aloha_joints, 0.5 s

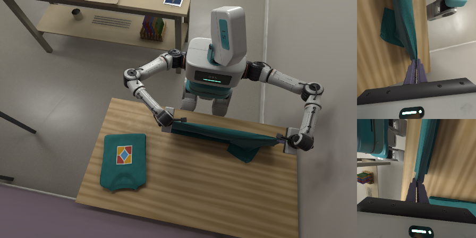R joints 112 38 -99 90 124 -107 -35, 400 -194 226, -35 -1 -94, 94 1 -35, 4. L joints 124 60 -117 81 112 -115 -71, 396 431 226, -35 -1 -94, -94 -1 35, 5. Torso joints 322. Base. Camera 858 -58 1384, -38 -7 -92, -19 98 0
[2.169, 1.053, -2.050, 1.407, 1.961, -2.006, -1.233, 0.04, 1.950, 0.658, -1.723, 1.572, 2.156, -1.871, -0.620, 0.03, 0.322, 0.000, 0.000, 0.000]

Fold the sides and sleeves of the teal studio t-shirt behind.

[2.436, 1.076, -2.329, 1.531, 2.079, -2.011, -1.210, 0.00, 2.036, 0.706, -1.764, 1.692, 2.278, -1.875, -0.548, 0.00, 0.321, 0.000, 0.000, 0.000]
